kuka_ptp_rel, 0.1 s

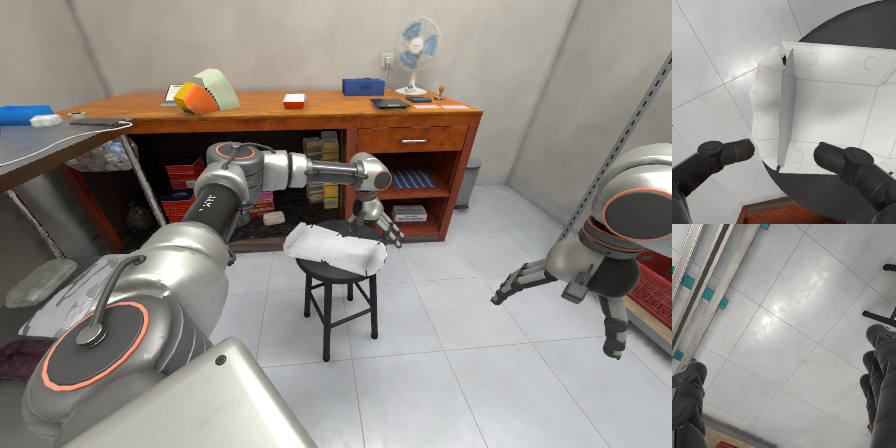R joints 100 13 -84 99 101 -96 -2, 544 12 731, 0 0 -100, 0 100 0, 126, tips 0 -75 145, 23 74 147, 0 74 147, -23 74 147. L joints 97 56 -108 83 100 -73 -43, 649 468 580, 5 -11 -99, -37 92 -12, 44, tips 0 32 132, 23 -98 133, 0 -30 133, -23 -99 132. Torso joints 341. Base. Camera 112 64 1090, 57 59 -56, 72 -69 0

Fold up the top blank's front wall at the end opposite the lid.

R: PTP_REL {A1 -0.12, A2 0.05, A3 -0.09, A4 0.11, A5 -0.13, A6 0.12, A7 0.03}
L: PTP_REL {A1 2.44, A2 2.29, A3 -0.87, A4 2.68, A5 0.33, A6 -1.20, A7 0.36}
L: GRIP(75.5)
L: SET_thumb({thumb_x 0.0, thumb_y 5.2, thumb_z 0.1})
L: SET_index({index_x 0.0, index_y -0.1, index_z -1.6})
L: SET_middle({middle_x 0.0, middle_y -1.0, middle_z -0.8})
SET_torso({t1 1.5})
